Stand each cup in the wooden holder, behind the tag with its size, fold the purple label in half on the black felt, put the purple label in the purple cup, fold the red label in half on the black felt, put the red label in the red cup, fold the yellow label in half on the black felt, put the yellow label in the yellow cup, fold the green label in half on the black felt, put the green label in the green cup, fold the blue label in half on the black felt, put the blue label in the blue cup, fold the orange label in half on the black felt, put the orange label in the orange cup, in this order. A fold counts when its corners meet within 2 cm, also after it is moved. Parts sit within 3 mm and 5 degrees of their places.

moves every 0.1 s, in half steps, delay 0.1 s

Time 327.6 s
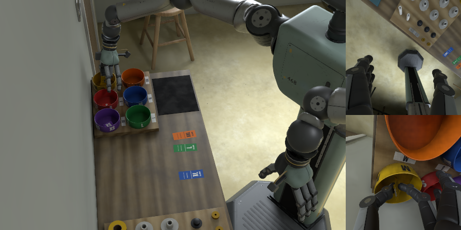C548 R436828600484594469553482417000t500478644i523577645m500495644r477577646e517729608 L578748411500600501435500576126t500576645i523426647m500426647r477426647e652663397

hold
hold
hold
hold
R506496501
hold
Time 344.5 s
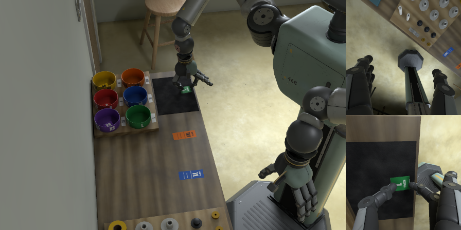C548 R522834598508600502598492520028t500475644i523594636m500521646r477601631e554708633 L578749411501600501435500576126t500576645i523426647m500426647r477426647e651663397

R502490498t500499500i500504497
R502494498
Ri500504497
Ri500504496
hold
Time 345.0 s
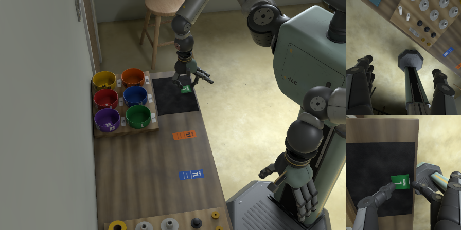C548 R522832598508600502598492520034t500473645i523600632m500525646r477602629e554707633 L578748411501600501435500576126t500576645i523426647m500426647r477426647e652663397

R504500501i500504496
R510506499i500504496
R516510500500502500500i500504496
R512510500
R506506501
R504502501
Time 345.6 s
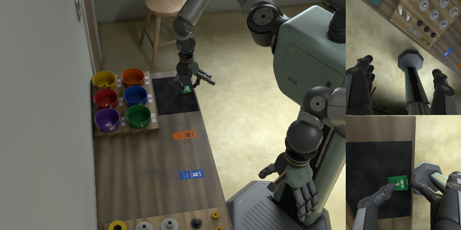C548 R524834598508600502598492520034t500473645i523599632m500525646r477602629e554707633 L578748411500600501435500576126t500576645i523426647m500426647r477426647e652663397

R506502501500500502500
R512504502499500504500
R522504503499500506500
R534504505499500510500i500504496
R541506508496500514500t500501500
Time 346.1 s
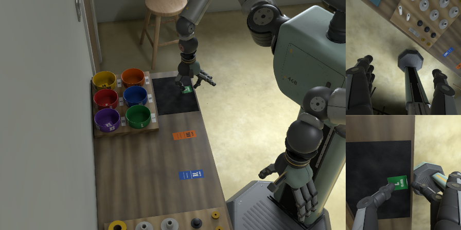C548 R526834598503600501598496520035t500472645i523599633m500525646r477602629e559705634 L578749411501600501435500576126t500576645i523426647m500426647r477426647e651663397

R543508508496500518500
R539508507495500522500t500502500
R532510504495500523500i500504496
R522510503494500525500t500503500
R516510502494500525500t500504500
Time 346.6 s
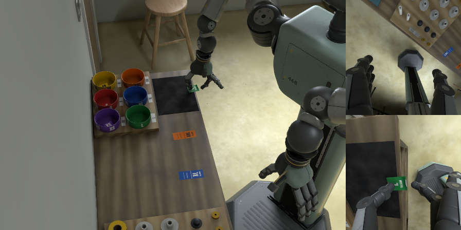C548 R534836599484599497597517519036t500471645i523598633m500525646r477602629e575702637 L578748411500600501435500576126t500576645i523426647m500426647r477426647e651663397

R512508504494500525500i500504496
R510508503497500522500
R508506501497500520500t500504499
Rt500504499i500504496
R504502503
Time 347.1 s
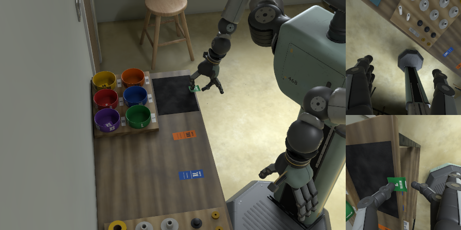C548 R536838600465593493592536518035t500473645i523598633m500525646r477602629e587706638 L578748411500600501435500576126t500576645i523426647m500426647r477426647e651663397

Ri500506494
hold
Rt500503500i500505496m500499500
R502502502t500505500m500495500
R501504504e486500500
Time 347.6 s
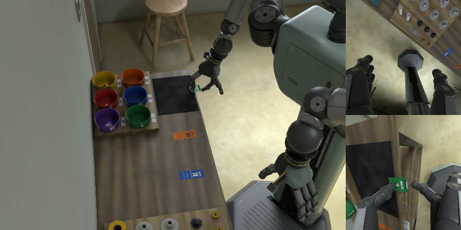C548 R536838600464593493591537518033t500474645i523600632m500525646r477602629e588706638 L578749411501600501435500576126t500576645i523426647m500426647r477426647e651663397

R500504502t500499500m500495500e476496501
R500504500t500499500m500495500e472496500
Rm500495500e470494500
R498502500m500495500e468496498
R498500500500500498500m500495500e466492497
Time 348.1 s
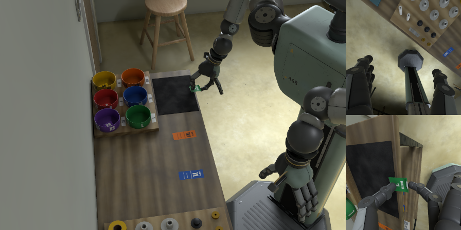C548 R535838600463593493591537518024t500475644i523603629m500517647r477602629e583704637 L578748411500600501435500576126t500576645i523426647m500426647r477426647e651663397

R498500500501500494500m500495500e464488497
R498500500501500492500m500495500e466492495
R498498500501500490500m500495500
R498498500504500488500m500495500
R498498500504500488500m500495500
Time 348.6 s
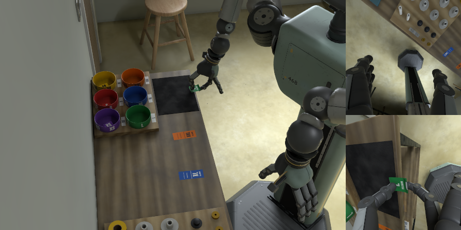C548 R535837600469595494593532519017t500475644i523603629m500510647r477602629e574701636 L578749411500600501435500576126t500576645i523426647m500426647r477426647e651663397

R498500500501500490500m500495500
R500500500501500492500m500495500
R500500500501500492500m500495500
R500498500501500492500t500501500m500497498
R500496500501500494500t500505499i500498502m500493496r500497503
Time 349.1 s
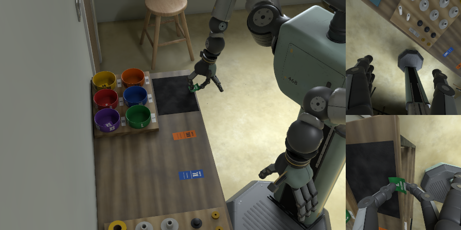C548 R534837599476597495595525519010t500475644i523603629m500503647r477602629e570699635 L578748411500600501435500576126t500576645i523426647m500426647r477426647e651663397

R502494500501500496500t500509498i500494505m500489494r500494505
R502490498i500493506m500490495r500494505
R502486498500500498500i500494505r500494505
Rt500506498i500494505r500494505
R502494500i500494505r500493505
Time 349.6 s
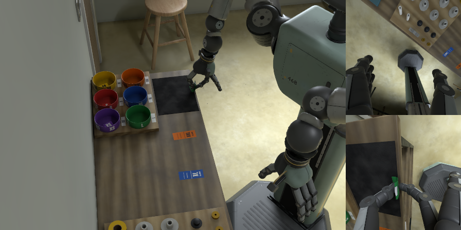C548 R534835599479598496596521519000t500480644i523597634m500496643r477597634e569698635 L578748411501600501435500576126t500576645i523426647m500426647r477426647e651663397

R502498500i500494504r500493505
hold
R502496500r500495503
R498476498500504498500r500497502
R491456491499508496500i500503498r500498501
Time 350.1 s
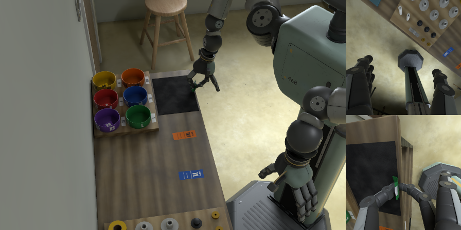C548 R534834599479598496596521519000t500480644i523586642m500496643r477588641e570697635 L578748411501600501435500576126t500576645i523426647m500426647r477426647e651663397

R468448471495514493500r500498501e491476491
R444452452493520489500e465496493
R429458442494524487500r500498501e443512492
R426462439492524487500r500498501e440522494
R426464439492524487500r500498501e437530491
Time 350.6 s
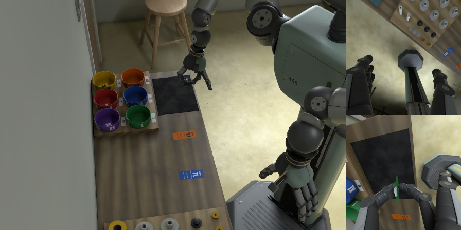C548 R523822590486599494599514504000t500480644i523585642m500496643r477585642e564694632 L578749411500600501435500576126t500576645i523426647m500426647r477426647e651663397

R426466437494524487500r500498501e429536488
R424474435494524487500r500498501e425546486
R422482435491524489500r500498501
R420490434491524489500t500506499
R420496434494524487500
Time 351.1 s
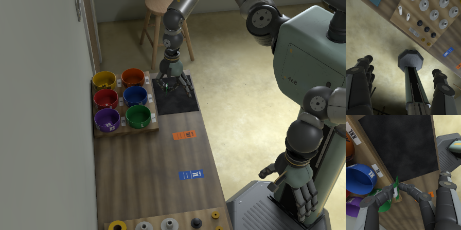C548 R502815573496599489598501481000t500480644i523585642m500496643r477582644e545704629 L578749411500600501435500576126t500576645i523426647m500426647r477426647e652663397

R421498432494524487500r500499500
R422500435493522489500m500493497
R428508439493520491500t500506498m500492497r500498500
R439520447495516493500r500497501
R462536466497510495500t500507498
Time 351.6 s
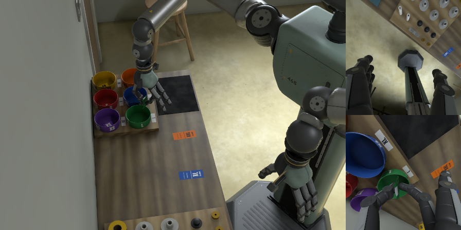C548 R480816555505598482591488461000t500480644i523585642m500497644r477580644e525719617 L578748411501600501435500576126t500576645i523426647m500426647r477426647e652663397

R484548484m500492496
R498548498
R502540500
R504522503
hold
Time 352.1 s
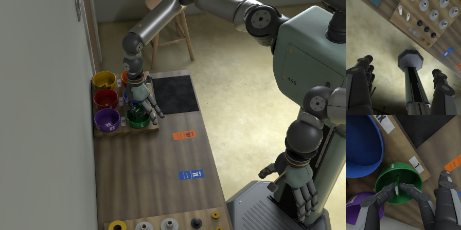C548 R475828550507598481589485457000t500480644i523586642m500497644r477578645e519727611 L578748411500600501435500576126t500576645i523426647m500426647r477426647e652663397

R502498498
R502498498
Ri500504497
R504492501500500502500t500506498m500499498r500507497
R504486499t500502500i500511492m500512502r500514492
